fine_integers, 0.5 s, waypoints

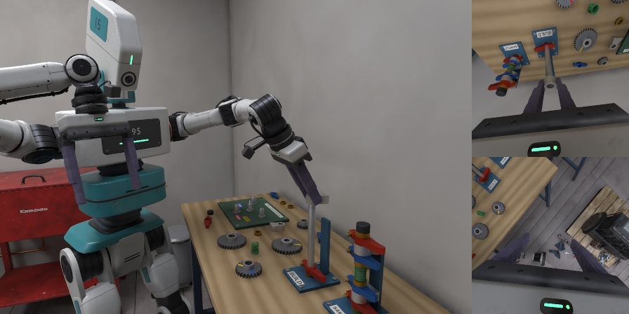R 405 -209 303, 24 0 -97, 0 -100 0, 110. L 671 191 235, 26 42 -87, -85 53 0, 31. Base. Camera 1016 -479 491, -66 73 -20, 74 67 -3
40512,-20895,30254,-31168,-4,-3787,10993,67064,19087,23515,-12944,23319,3494,3117,0,0,0

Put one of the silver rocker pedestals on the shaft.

40510,-20902,30258,-31169,-4,-3789,10993,67064,19093,11330,-12937,23326,3495,16,1,2,4
